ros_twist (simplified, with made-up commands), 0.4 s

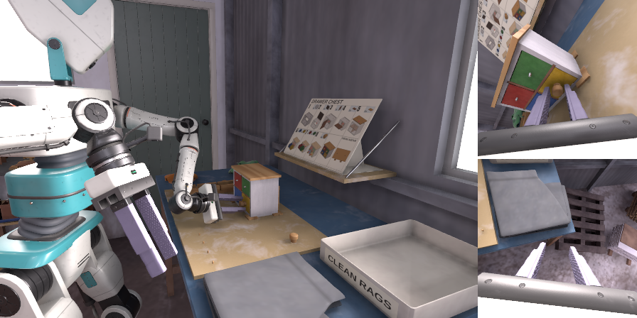R 451 -363 183, 45 -14 -88, 0 -99 15, 55. L 557 204 52, 70 65 -27, 25 -59 -77, 32. Base. Camera 601 -770 448, -5 97 -22, 100 5 0

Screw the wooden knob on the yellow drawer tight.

right_twist: {linear: {x: 0.000, y: 0.000, z: 0.000}, angular: {x: 0.00, y: 0.00, z: 0.00}}
right_gripper: {position: 0.054}
left_twist: {linear: {x: 0.000, y: 0.003, z: -0.001}, angular: {x: -1.72, y: -0.72, z: 0.01}}
left_gripper: {position: 0.033}
cmd_vel: {linear: {x: 0.000, y: 0.000}, angular: {z: 0.000}}
